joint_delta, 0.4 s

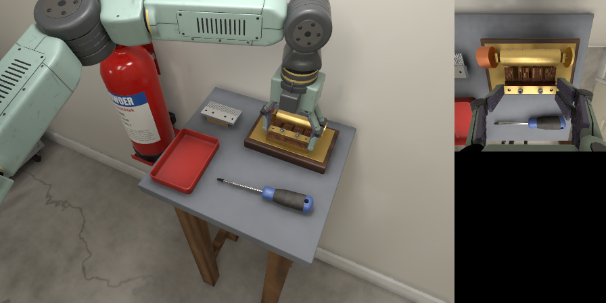R joints 13 105 93 83 74 89 -72, 555 -476 65, 0 0 -100, -39 -92 0, 92. Torso joints 615. Base. Camera 116 -397 547, 62 8 -78, 7 -100 -5

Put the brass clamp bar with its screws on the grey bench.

R502509493492492510503490
